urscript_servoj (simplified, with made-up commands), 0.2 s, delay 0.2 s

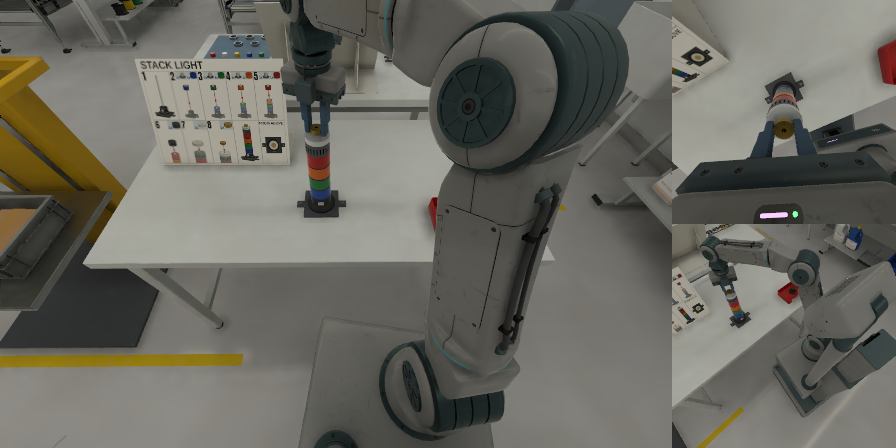R joints -17 19 23 80 -7 82 52, 480 277 1037, 0 0 -100, -22 -97 0, 27. Torso joints 371. Base. Head 9 54. Camera -4 161 1372, 58 9 -81, 15 -99 0
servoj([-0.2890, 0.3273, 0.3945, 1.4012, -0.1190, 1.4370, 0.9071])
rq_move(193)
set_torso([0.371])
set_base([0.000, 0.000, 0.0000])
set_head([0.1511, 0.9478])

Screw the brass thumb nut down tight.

servoj([-0.4027, 0.3153, 0.2397, 1.3998, -0.0691, 1.4339, 1.7848])
rq_move(212)
